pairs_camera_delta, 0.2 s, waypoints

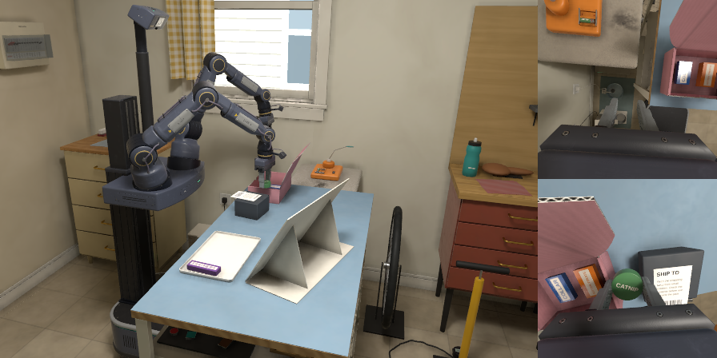R -18 18 1888, -1 94 34, -45 30 -84, 50. L 6 -219 2252, 18 94 28, -28 32 -90, 34. Base. Camera 776, 1 -94 -34

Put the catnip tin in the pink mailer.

R: position x=+21 y=-40 z=+103 rotation rx=+0.2 ry=-9.6 rz=-3.3 grip=-12 | L: position x=+0 y=+0 z=+0 rotation rx=+0.2 ry=+0.4 rz=-0.1 | base forward=+0 left=+1 turn_left=+0.0
